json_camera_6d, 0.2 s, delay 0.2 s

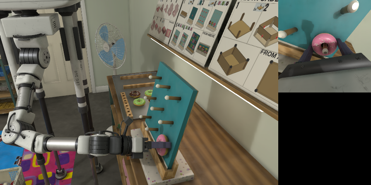R 83 192 746, 95 8 30, 31 -25 -92, 77. Base. Camera 1430, -2 -90 -44
{"arm": {"position": [0.083, 0.192, 0.746], "rotation": [-0.001, -0.964, 0.265, 0.310, -0.252, -0.917], "gripper": 0.077}, "base": [0.000, 0.000, 0.000]}

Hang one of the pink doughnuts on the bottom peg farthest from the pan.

{"arm": {"position": [0.084, 0.192, 0.746], "rotation": [0.000, -0.964, 0.264, 0.308, -0.251, -0.918], "gripper": 0.093}, "base": [0.000, 0.000, 0.000]}
